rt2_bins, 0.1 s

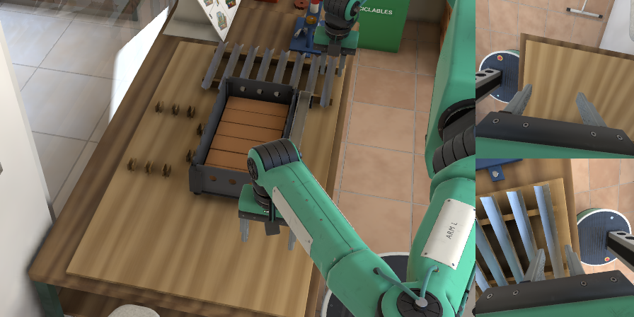R 399 -291 70, 0 -1 -100, -100 -8 0, 36. L 402 373 142, -1 0 -100, 100 8 -1, 80. Base. Camera 252 1129 1121, 19 -68 -71, -96 -29 2

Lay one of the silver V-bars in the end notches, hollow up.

0 129 127 122 128 128 128 172 128 128 128 128 128 128 70 128 128 128
